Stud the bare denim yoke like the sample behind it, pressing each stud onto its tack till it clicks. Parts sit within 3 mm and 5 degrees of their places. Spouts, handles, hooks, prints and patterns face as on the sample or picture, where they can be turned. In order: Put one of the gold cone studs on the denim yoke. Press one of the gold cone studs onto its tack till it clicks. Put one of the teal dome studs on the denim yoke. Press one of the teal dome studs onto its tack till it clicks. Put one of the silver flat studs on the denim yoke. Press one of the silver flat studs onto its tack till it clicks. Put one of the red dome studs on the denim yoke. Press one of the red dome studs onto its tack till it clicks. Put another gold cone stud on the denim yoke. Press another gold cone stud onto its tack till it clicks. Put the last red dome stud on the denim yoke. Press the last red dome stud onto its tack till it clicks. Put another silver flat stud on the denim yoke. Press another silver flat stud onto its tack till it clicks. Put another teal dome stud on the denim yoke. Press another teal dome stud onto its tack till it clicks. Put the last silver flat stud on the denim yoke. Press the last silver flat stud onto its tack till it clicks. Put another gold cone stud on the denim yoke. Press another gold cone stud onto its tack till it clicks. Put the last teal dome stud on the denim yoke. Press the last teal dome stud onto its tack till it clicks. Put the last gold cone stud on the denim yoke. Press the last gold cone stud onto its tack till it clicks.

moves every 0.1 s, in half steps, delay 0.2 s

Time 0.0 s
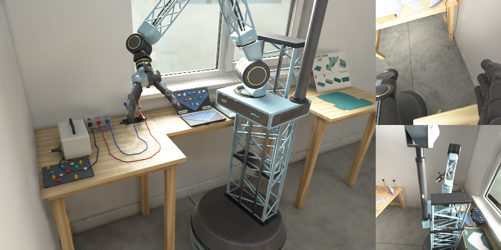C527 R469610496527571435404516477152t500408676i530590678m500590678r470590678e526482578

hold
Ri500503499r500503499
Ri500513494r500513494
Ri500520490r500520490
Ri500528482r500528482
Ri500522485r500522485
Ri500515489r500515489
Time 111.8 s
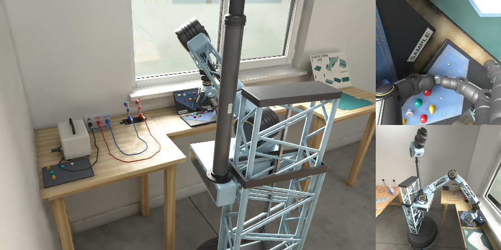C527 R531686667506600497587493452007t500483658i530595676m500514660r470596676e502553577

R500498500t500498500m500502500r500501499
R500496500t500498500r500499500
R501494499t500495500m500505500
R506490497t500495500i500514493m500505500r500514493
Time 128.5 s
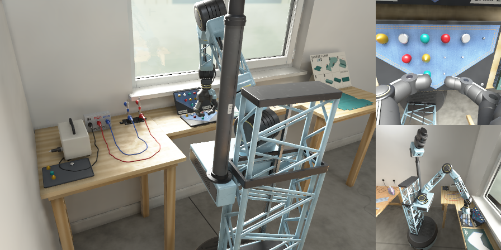C527 R529683645506600503590493543023t500474662i530624657m500521660r470623659e520529564

R499496499t500501498m500501500
R496486496t500499499m500502500
R490476487501500501500
R472476466507500504500
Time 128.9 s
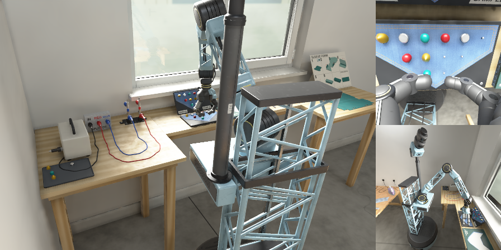C527 R529682645507600503590493543022t500476658i530624657m500521660r470623659e520529563

R454484441514498509500
R436490420520498515500
R431494408522498517500
R427496404518500519500
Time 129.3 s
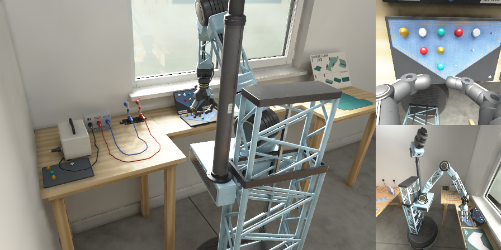C527 R522678637502599510590494543024t500475658i530624657m500522661r470623659e521524556

R425498405512500516500
R423500408504500513500
R421502409498498510500
R418500412496498507500
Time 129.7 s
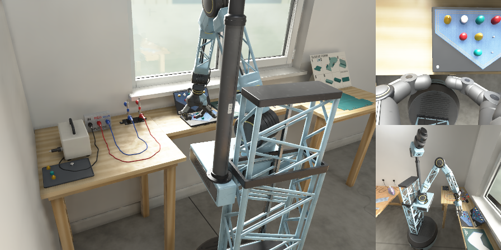C527 R505678616490597521590500543024t500475658i530624657m500522661r470623659e528514539

R415500415496498507500
R414500416494500506500
R414500416494500506500
R411500419494498506500
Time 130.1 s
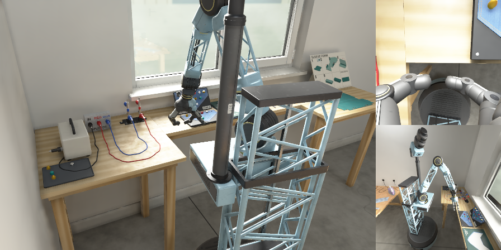C527 R489678599486597519590505543024t500475658i530624657m500522661r470623659e524512530

R411500419494498506500
R411500422494498506500
R408500422496498507500
R407500423496498507500
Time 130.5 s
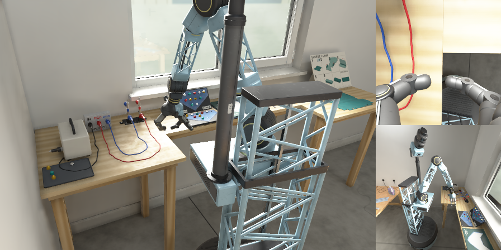C527 R471678582483597516590509543024t500475658i530624657m500522661r470623659e518512521

R408500425496500507500
R407500426496500507500
R404500426496498507500
R404500429496498507500
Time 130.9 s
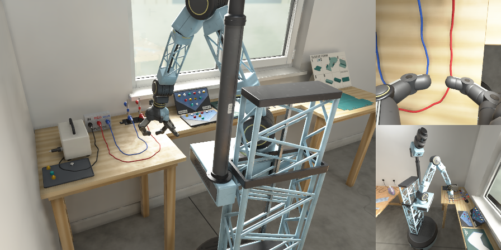C527 R452678567479597513589513543024t500475658i530624657m500522661r470623659e511514513

R404500429497498508500
R404500432497500508500
R404500432497500508500
R401500434497500508500
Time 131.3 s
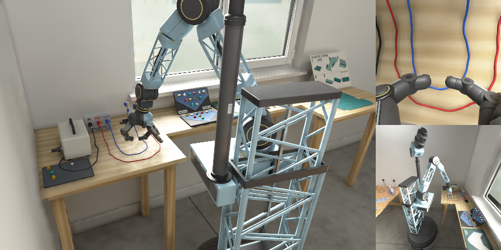C527 R433678553475596511588518544024t500475658i530624657m500522661r470623659e504517505

R399502433498498507500
R398502437500498503500
R395502437501500499500
R394502439504502490500e437556411
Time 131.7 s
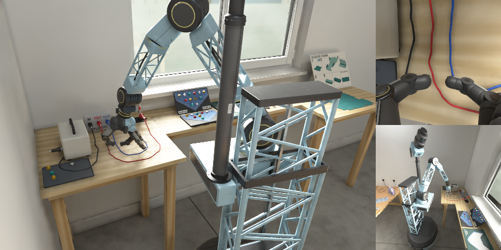C527 R412678540471595510587522544024t500475658i530624657m500522661r470623659e495523496

R392502440510502482500e433570404
R392502443516502473500e427584412
R396504444519504468500e423592432
R402506447519504471500e425598445
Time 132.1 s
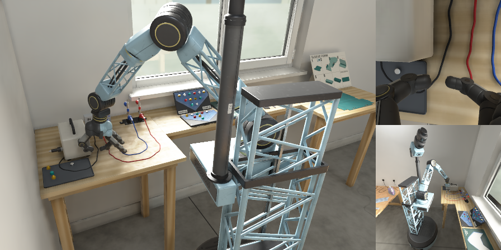C527 R391679527483597516590508544024t500475658i530624657m500522661r470623659e482536478

R410510453516504476500
R433518465512502486500
R458524479506502494500
R482518493
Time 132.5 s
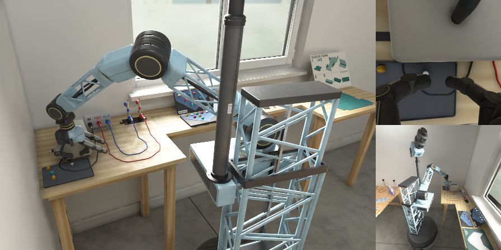C527 R375680519500597526590488541024t500475658i530624657m500522661r470623659e470551470

hold
hold
hold
hold
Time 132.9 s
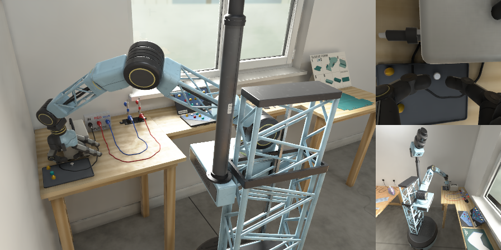C527 R371683517502596528591487540024t500475658i530624657m500522661r470623659e466559467

hold
hold
R501498499
hold
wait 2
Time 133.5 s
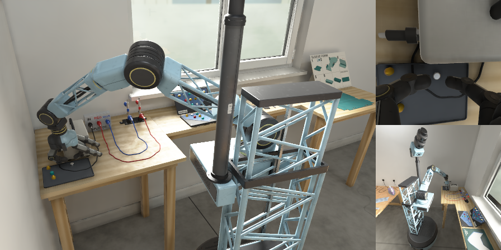C527 R371683517501596528590487541024t500475658i530624657m500522661r470623659e466558467

R501516501t500503500m500498500r500502498
R503530503t500506500m500494500
R501534501
R499524501m500494500
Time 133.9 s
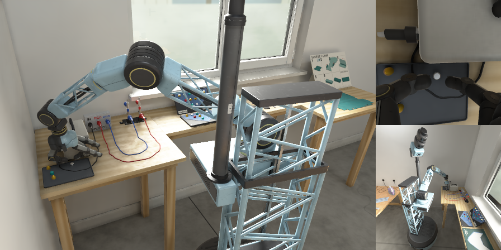C527 R372686517501596528590487541020t500477658i530624657m500521661r470622659e465560467

R501512501t500503500m500494500
R501504501t500503500m500494500
Rt500504499m500494499
Rt500500499m500498499
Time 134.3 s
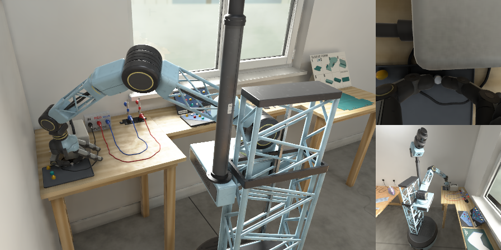C527 R372689517501596528590487541009t500481659i530624657m500514661r470622660e464562467

Rt500501498i500497503m500496497r500501499
Rt500502497i500494505m500494496r500498502
Rt500504498i500493506m500494497r500496503
R501496501i500492506m500494497r500495504
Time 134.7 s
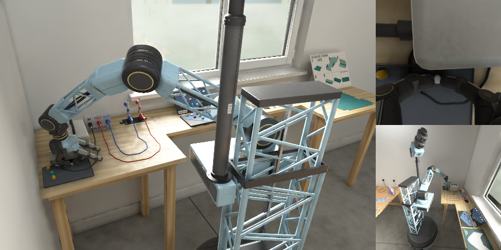C527 R372689517501596528590487541009t500481658i530622659m500513660r470621661e464562467

R501482501t500505498i500492506m500493497r500494504
R506468503i500492506m500492496r500496503
R525458512497498506500t500506497i500492505r500497502
R549456525494494508500i500492505m500491495r500499501
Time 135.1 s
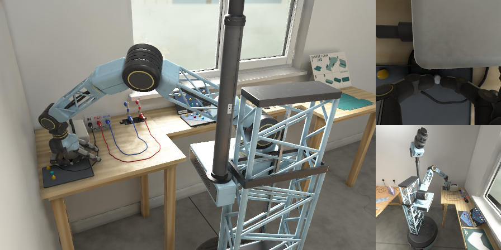C527 R372687517501596528591487541008t500481658i530614665m500513661r470611668e464561468

R569460537491492517500i500492505e562408524
R577468542488490522500i500492505e570402541
R583476543487488524500i500492504r500499500e574402557
R585478545490486524500i500493504r500499500e575410566
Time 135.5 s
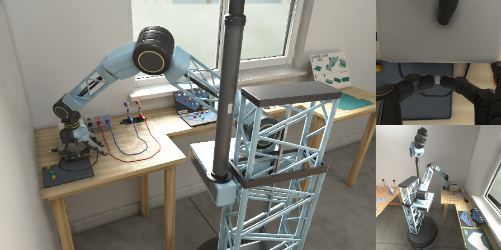C527 R383679523490597522589499546008t500481658i530603672m500513661r470609670e476543473

R588480546490486524500e575420572
R591482548491488520500i500496502r500495503e575428581
R595482556494488514500r500493504e573436588
R598482558498488507500e572444581
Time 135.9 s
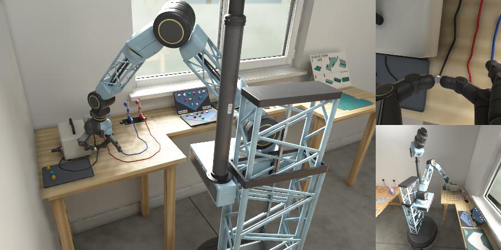C527 R400675532472595513583517553008t500481658i530597676m500513661r470607671e492526487

R605484563501486501500e568454568
R609484567506486497500r500497501e567460555
R613486571507488493500
R612488576509488492500
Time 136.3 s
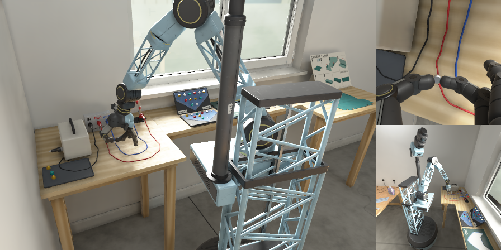C527 R421672545468594511577519561008t500481658i530595677m500513661r470600674e506516502

R610492577509488492500r500497501
R610494580509488489500
R607494580509488489500
R606496581509488489500
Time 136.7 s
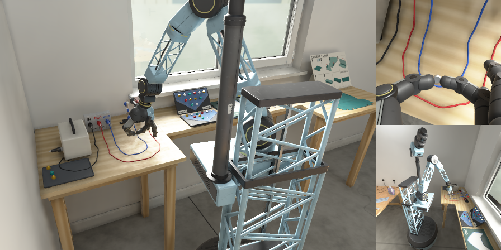C527 R443670560471595514572511568008t500481658i530595677m500513661r470596675e518510510

R607498585510488490500
R604500585510488490500
R604500585509488489500
R603502587507488487500
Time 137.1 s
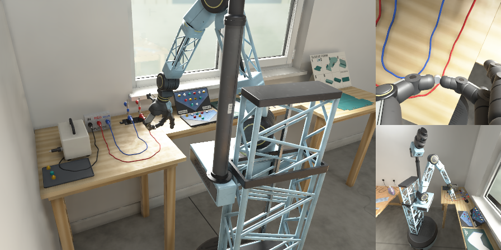C527 R462669575475595517567504574008t500481658i530595677m500513661r470596676e525508515

R603502590510488487500
R600504590510488487500
R596506591509488489500
R593506591507488490500
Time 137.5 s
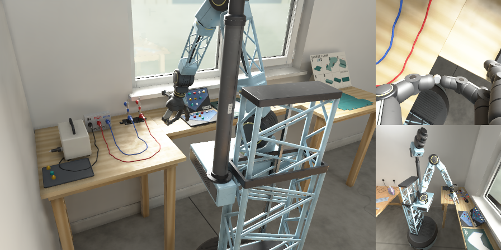C527 R485669595481596522559493581008t500481658i530595677m500513661r470596676e534507525

R592506592507490490500
R589508592506490489500
R587510596506488489500e502516551
R587512599506486492500e495522555
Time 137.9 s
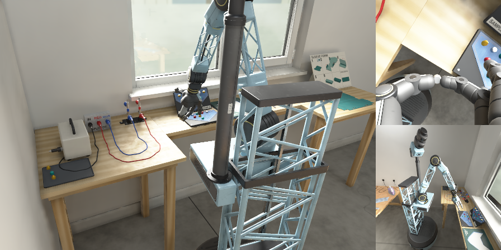C527 R503670613486596524552486585008t500481658i530595677m500513661r470596676e538509535

R586512598501486496500e496524559
R583514595499488499500e500528566
R576516591497488503500e509530569
R568516582499490504500
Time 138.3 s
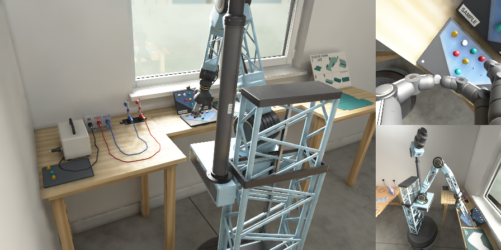C527 R520673633487596524543484589008t500481658i530595676m500513661r470596676e538514548

R554520565499494504500
R536524543
R517522520
R506510506
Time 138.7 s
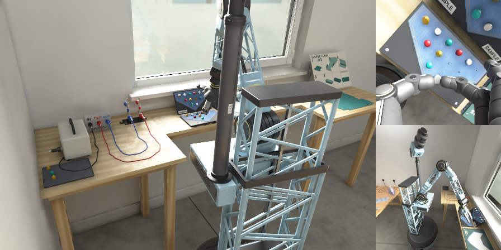C527 R531677646483596521539487591008t500481658i530595676m500513661r470596676e542519560

hold
hold
hold
hold
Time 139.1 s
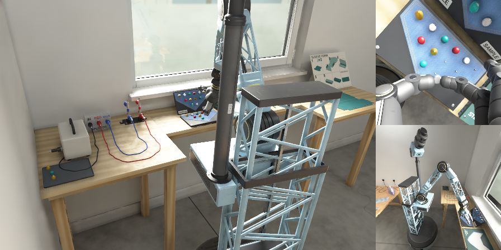C527 R532679647483596521539486591008t500481658i530595676m500513661r470596676e543520562

R500502500
R499518501
R497536503
R497538503
R499526499
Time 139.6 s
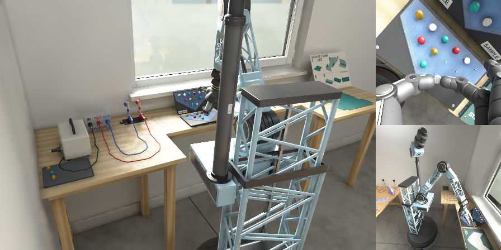C527 R532681647483596522539486591008t500481658i530595676m500513661r470596676e543522564

R499514499
R500510500500498500500
R501508501
hold
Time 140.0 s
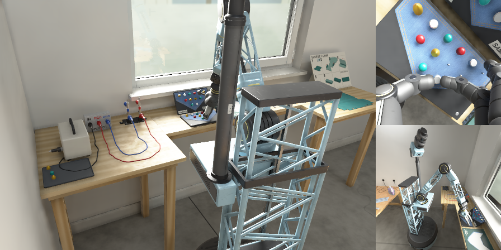C527 R531686647483596522539486591008t500481658i530595676m500513660r470596676e544524568

hold
R500500500499500501500t500504498m500493496r500499501
Rt500501500m500497499r500499500
Rt500499500m500501500r500499500
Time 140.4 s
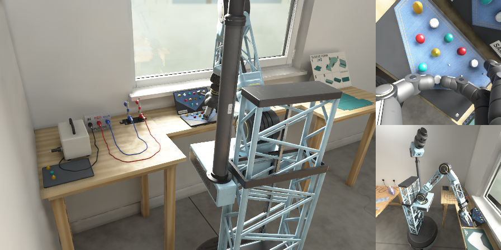C527 R532686647483596522538486591008t500481658i530595676m500513660r470596675e544524568

R500500500r500500499
R500498500t500499500m500502500r500501500
R500496500t500498500m500502500r500500501
R500494503493502493500t500496500m500504500
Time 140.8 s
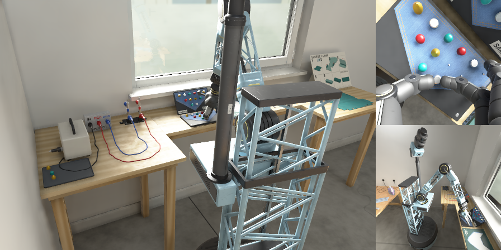C527 R532686647483596522538486591009t500481658i530595676m500513661r470596675e544524568

R500492506489502486500t500495500i500510495m500507500r500508496e435512493
R497492508485502481500t500497500i500517491m500506500r500516490e424518493
R504492516483502477500t500499500i500519489r500517490e422528500
R508492526482504476500i500516489r500516489e415538507
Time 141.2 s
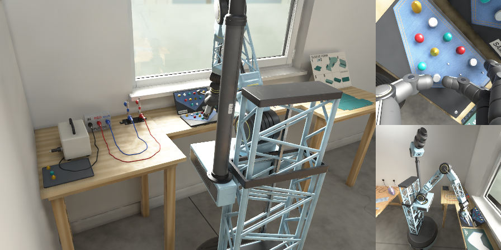C527 R531685648489598517538489592018t500477658i530599674m500518661r470600674e535525566

R505498523486502480500i500513490r500513491
R505504514i500510492r500510492
R506512503i500507494
R501520501r500503497
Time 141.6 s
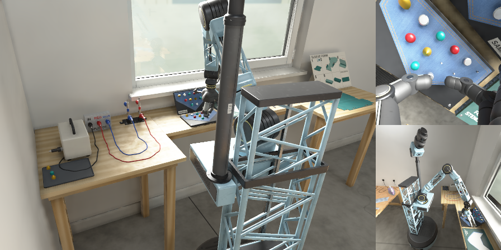C527 R533684652502600506539493592021t500477658i530619662m500521661r470620661e523531568

R497528500
R499536501t500500501i500501499m500499499
R499536504t500499503
Rt500498505
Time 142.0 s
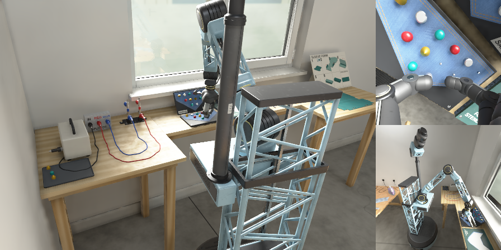C527 R534686651503600506538494592019t500478655i530624657m500521661r470624658e523532569

R500508508t500497507
R500482508t500496508
R500476506t500496509
hold
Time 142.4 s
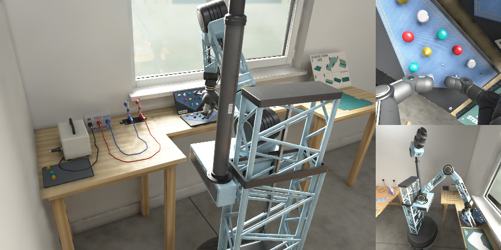C527 R534686651502600505538494592019t500478654i530624657m500520660r470624657e523532569

Rt500501500
R501500501
Rt500502497
R499494499t500499498m500503500
